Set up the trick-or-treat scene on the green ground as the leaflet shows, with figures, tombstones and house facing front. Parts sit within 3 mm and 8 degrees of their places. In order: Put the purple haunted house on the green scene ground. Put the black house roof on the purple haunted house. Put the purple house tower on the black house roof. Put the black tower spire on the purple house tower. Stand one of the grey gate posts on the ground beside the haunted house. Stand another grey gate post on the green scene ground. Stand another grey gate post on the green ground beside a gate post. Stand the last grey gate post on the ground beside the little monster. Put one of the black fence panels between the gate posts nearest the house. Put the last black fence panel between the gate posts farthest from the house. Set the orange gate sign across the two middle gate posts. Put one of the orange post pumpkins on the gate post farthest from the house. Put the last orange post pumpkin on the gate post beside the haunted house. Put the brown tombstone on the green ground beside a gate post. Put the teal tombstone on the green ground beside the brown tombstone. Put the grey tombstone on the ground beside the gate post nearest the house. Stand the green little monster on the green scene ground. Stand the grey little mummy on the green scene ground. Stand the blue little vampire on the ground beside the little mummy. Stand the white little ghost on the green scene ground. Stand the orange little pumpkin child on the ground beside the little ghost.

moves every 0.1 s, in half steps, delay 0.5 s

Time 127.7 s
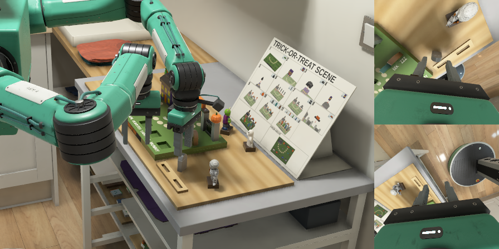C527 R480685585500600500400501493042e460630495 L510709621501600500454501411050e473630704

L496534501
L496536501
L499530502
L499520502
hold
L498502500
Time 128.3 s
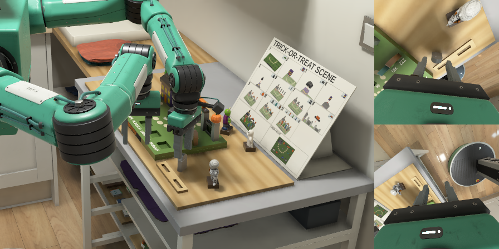C527 R479685585501600500400501493042e460630495 L509712621501600499453500412050e473632704

L498500500500500500460
L499498502500500500460
L499498502500500500460
hold
hold
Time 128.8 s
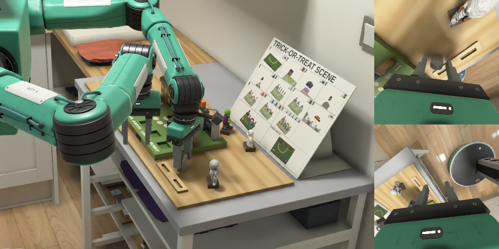C527 R480685585500600500400501493042e460630495 L509719621501600499453500412050e474636704

hold
L497482505500498500500
L495466514500496500500e497476511
L493446539500486500500
L489436564500476500500
L484446595500466500500
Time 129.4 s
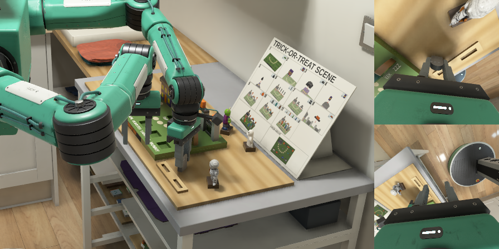C527 R479685585500600501400501493042e460630495 L510719621501600500453500412031e474637704

L481470616500458500500e467470601
L481488624500454500500e460478605
L480496627500454500500e455486602
L480498627500454500500e449492601
L480498627500454500500e443494596
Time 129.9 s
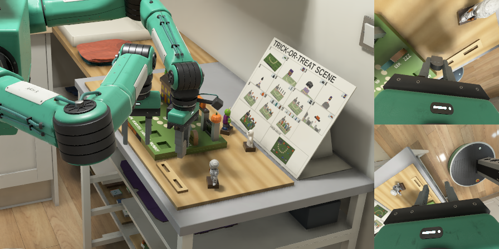C527 R479685585500600501400501493042e460630495 L509709629501600500462500407031e472629712

L481498624500454502500e440498591
L482500618500456502500e440500581
L485508596500464500500e449502562
L487518573502472500500e463510544
L492520541502484500500
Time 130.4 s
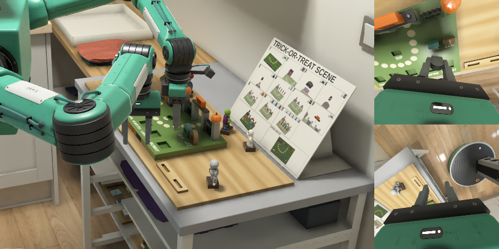C527 R480685585500600501400501493042e460630495 L504705661502600499502499400031e460623740

L496520517
L497514505500498500500
L498504500
hold
hold
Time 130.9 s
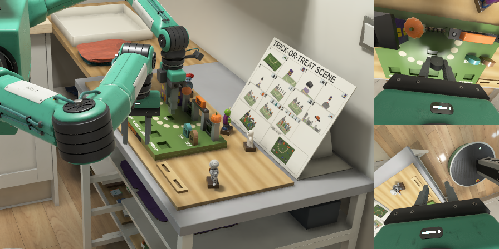C527 R479685585501600500400501493042e460630495 L500707688502600499537499407031e446624759

hold
hold
L500498498
hold
hold
hold
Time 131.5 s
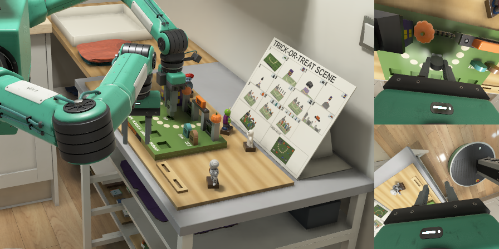C527 R479685585500600500400501493042e460630495 L500710691502600500540499409031e445625761

L498502500
L498506500
L498508500
L498508500502500500500
L498508500
L498508500
L498508500
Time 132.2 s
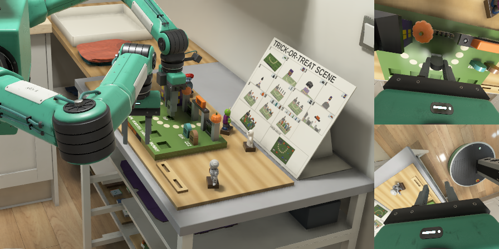C527 R479685585501600500400501493042e460630495 L500711690502600500540499409031e445626761

L498508500
L498508500
L498508500
L498506500
hold
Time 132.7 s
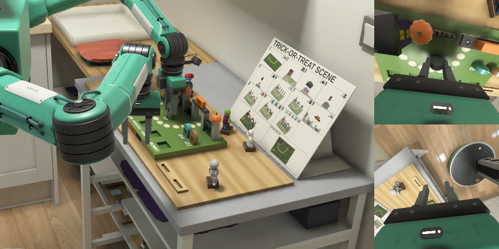C527 R479685585500600500400501493042e460630495 L500713690502600501540500409031e446627760

L498500500500502500510
hold
hold
hold
hold
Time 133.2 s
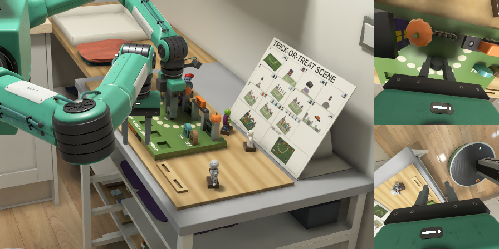C527 R479685585500600500400501493042e460630495 L500716691502600501540500409031e447628760

hold
R509498504 L498486499
R523498509 L498468499
R546498518 L498442500e490468502
R566500525 L502424501500498498503e488458501
R588506532 L512416499500492500500
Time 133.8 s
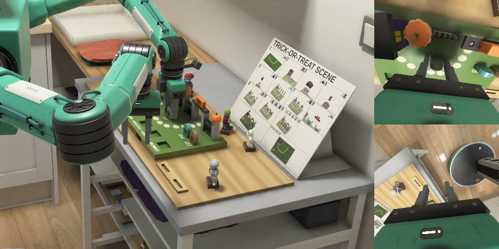C527 R479685585500600500400501493042e460630495 L500716691502600501540500408041e447628760

R601514535500500500500 L527424493500484500500
R608526537e550508560 L554446487500472500500
R608536537e548510562 L580470482500460500500
R604542536 L600488478498450500500
R597546534 L609496473498444500500
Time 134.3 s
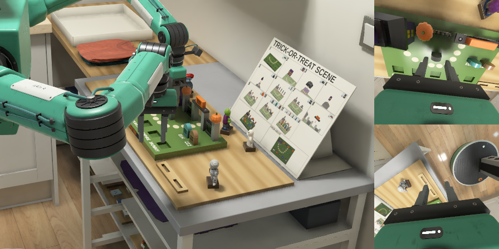C527 R491686589500600500400500493042e465630499 L501703690502600500541499409044e445622760

R577544528 L611500475500442500500e561516415
R554538520 L605504476500446498500e559518411
R529526509 L585514479500456498500e545526425
R510514506 L560528485500468498500e535534442
R500504502 L533530492500480498500
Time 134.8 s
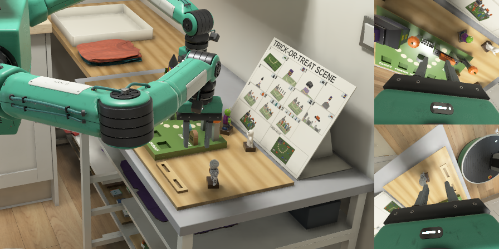C527 R520694598499600500400499493042e477633514 L520693686501600500569499428044e452618751

L514524499
L502512501501498498500
L498504500
hold
hold
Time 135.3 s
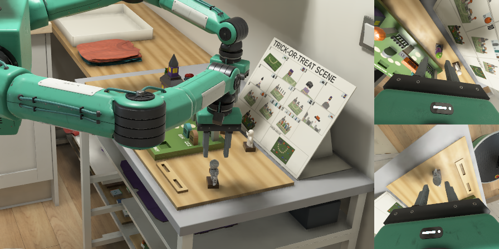C527 R530702602500600500400500493042e483637523 L543697680500600499592499460044e464623731

hold
hold
L497498503
hold
L496498501
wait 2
L498502500
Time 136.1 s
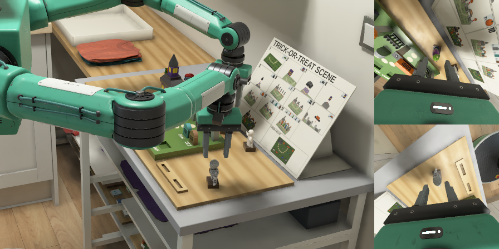C527 R530702602500600500400500493042e483637523 L544700680501600500593499462044e466626730

L500508500498498500500
L500526498
L498544499
L498556500
L499560502e508534490
L496548501e507522488
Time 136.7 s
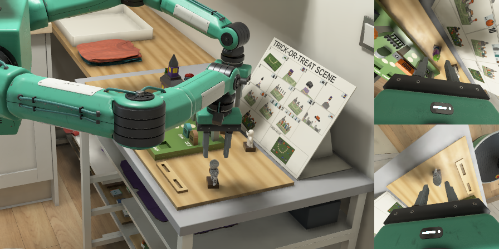C527 R530702602500600500400500493042e483637523 L544700681501600500593499462044e466626730

L496530501e506518490
L498512500e504514493
Le503512495
L498498500
hold
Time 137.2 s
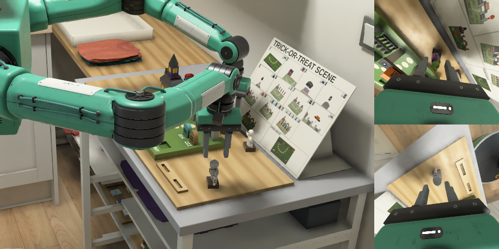C527 R530702602500600500400500493042e483637523 L544712680501600499593499463044e467633729

L498498500500500500460
L498498500500500500460
L498498500500500500464
hold
hold
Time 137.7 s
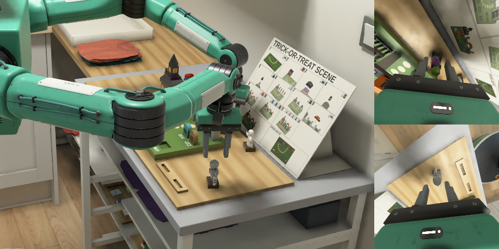C527 R530702602500600500400500493042e483637523 L544717680501600499593499463044e467635728

hold
L496484501
L496464501
L498434500
L496410501e492458502
L494398499500504500500e492452500
L485398499500512500500e489452505
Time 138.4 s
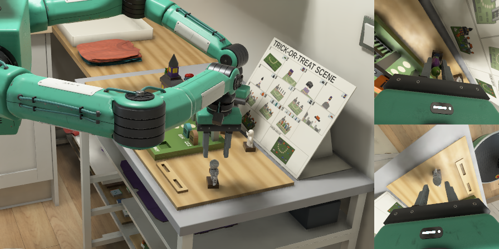C527 R530702602500600500400500493042e483637523 L544717680501600499593499463025e468635728

L467412500500534500500e482458519
L445430501500556500500e475462533
L424460500500578502500e472480544
L411482499500592502500e469492551
L407498498500598502500e470504553
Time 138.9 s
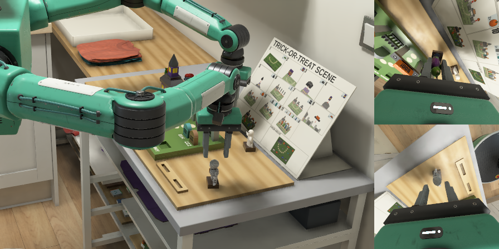C527 R530702602500600500400500493042e483637523 L544699680501600499593499462025e465625730

L407500498500598502500e469506551
L405502499500600502500e470502545
L405504499500600502500
L407516498500598500500
L406534496500598500500e478524536
